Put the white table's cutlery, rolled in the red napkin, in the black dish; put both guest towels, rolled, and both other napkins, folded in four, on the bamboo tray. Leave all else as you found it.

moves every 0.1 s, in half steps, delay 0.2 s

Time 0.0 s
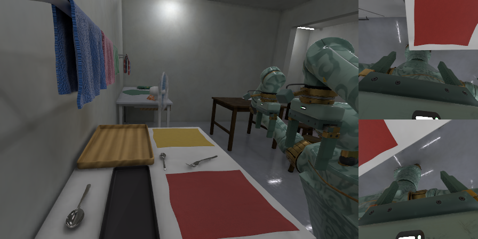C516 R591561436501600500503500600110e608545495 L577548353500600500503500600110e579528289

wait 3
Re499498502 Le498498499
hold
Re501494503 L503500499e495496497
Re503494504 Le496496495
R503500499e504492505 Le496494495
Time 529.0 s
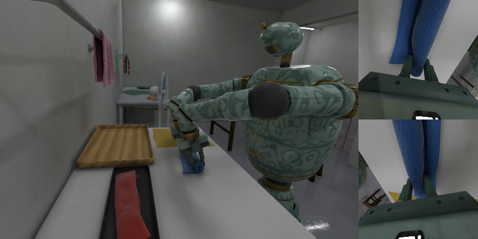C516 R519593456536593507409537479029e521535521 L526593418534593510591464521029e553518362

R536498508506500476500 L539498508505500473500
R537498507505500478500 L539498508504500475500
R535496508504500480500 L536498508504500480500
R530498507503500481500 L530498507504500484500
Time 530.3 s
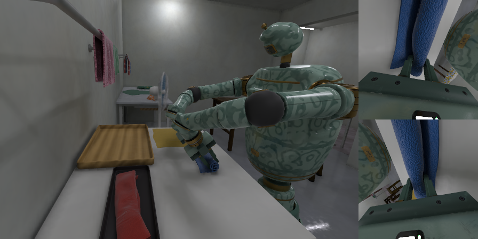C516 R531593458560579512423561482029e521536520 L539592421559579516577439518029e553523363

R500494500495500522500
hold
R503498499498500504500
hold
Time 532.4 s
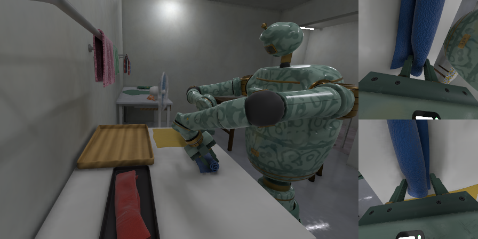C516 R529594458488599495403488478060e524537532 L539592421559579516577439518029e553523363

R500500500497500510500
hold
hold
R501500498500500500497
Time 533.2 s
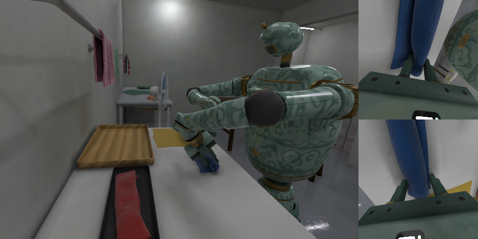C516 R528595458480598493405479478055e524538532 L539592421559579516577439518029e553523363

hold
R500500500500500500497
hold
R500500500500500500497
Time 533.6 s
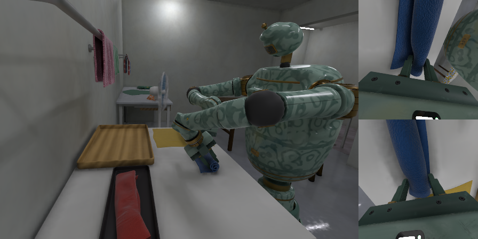C516 R528595458480598494405479478049e524538532 L539592421559579516577439518029e553523363

hold
R502498501500500500497
hold
R500500500500500500497
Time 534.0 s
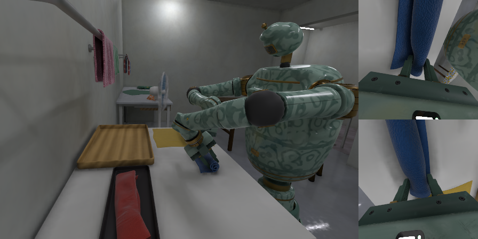C516 R528595458480598494405480478043e524538532 L539592421559579516577439518029e553523363

hold
R501500498500500500497
hold
R502498501500500500497
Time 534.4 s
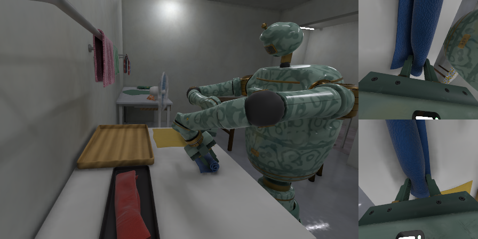C516 R528595458481598494404480478037e524538532 L539592421559579516577439518029e553523363

hold
R500500500500500500497
R500500500
R502500501500500500497
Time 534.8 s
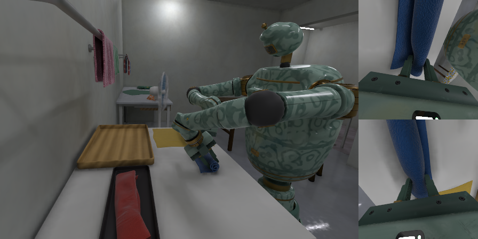C516 R528595458481598494404480478031e524538532 L539592421559579516577439518029e553523363

R502498501
hold
R500500500
hold
hold
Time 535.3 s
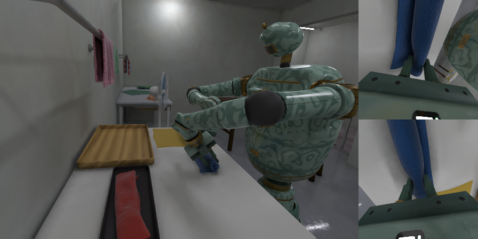C516 R528595458481598494404480478028e524538533 L539592421559579516577439518029e553523363

R501502498
hold
R502502501
hold
R502502501
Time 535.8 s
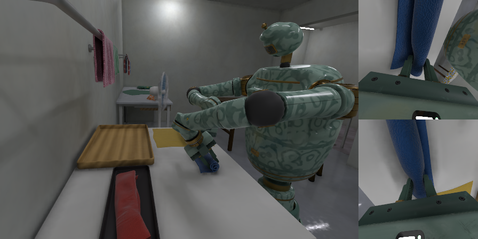C516 R528595458481598494404480478028e524538532 L539592421559579516577439518029e553523363

R500502500500500500503
hold
R502500501500500500497
hold
R500500500502500501490
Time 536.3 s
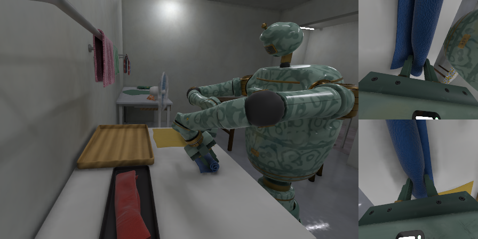C516 R528595458481598494404480478031e524538532 L539592421559579516577439518029e553523363

hold
R500500500500500500509
hold
hold
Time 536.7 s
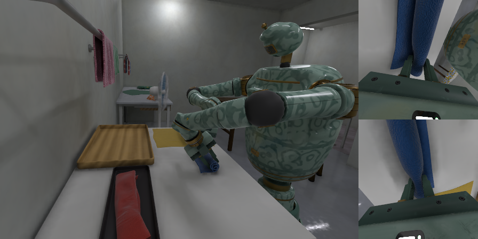C516 R528596458480598494405480478022e524538532 L539592421559579516577439518029e553523363

hold
R503498499501500494500
R503498499503500486500
R502498501505500478500
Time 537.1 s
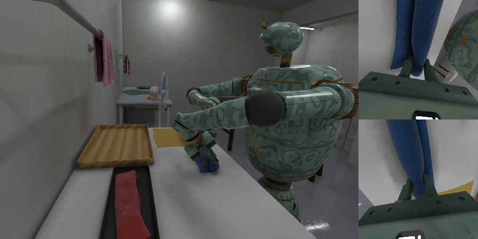C516 R528595458482598494404482478031e524538532 L539592421559579516577439518029e553523363

R504498502506500472500
R504496502506500469500
R504496500507500467500
R506496501507500467500
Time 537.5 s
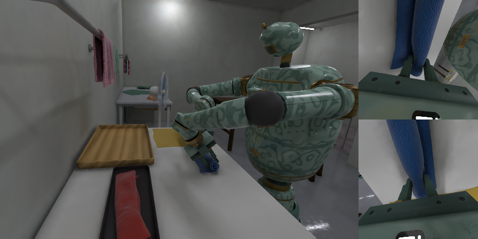C516 R529595458502600499403502478031e523537531 L539592421559579516577439518029e553523363

R506496501507500467500e497504485
R505496503507500470500
R506496501508500468500
R506496501507500467500
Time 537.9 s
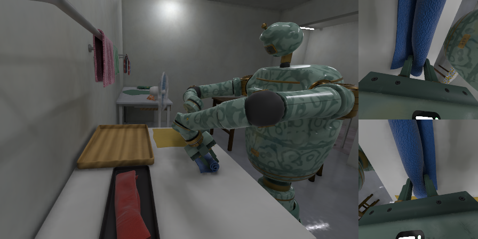C516 R529594458526596504406526479031e523537528 L539592421559579516577439518029e553523363

R504496500506500469500
R506496501506500469500
R506496501507500470500
R504496502506500476500
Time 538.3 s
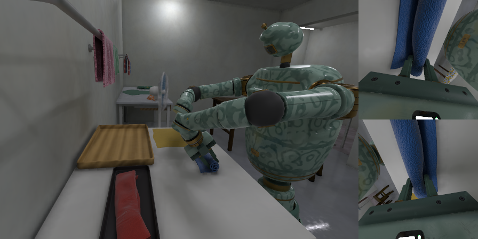C516 R530593458549587509415550480031e522536523 L539592421559579516577439518029e553523363

R502496501505500482500
hold
R502500501499500497500
hold
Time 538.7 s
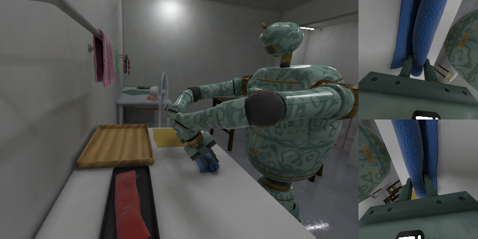C516 R531592458560579512423561482030e521536519 L539592421559579516577439518029e553523363

hold
R498498499501500507512 L496498498499500506514
R494498499500500513500 L492498498498500512500
R488498498496500520500 L488496498496500520500
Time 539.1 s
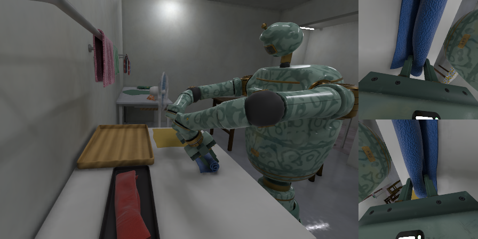C516 R531592458559580512422560482041e521536520 L538592421558580515578440518037e553523363

R484498496494500528500 L486496497493500526500
R483494498493500530500 L484494496493500530500
R484492496493500530500 L483492498493500533500
R484492496494500531500 L485492499494500531500
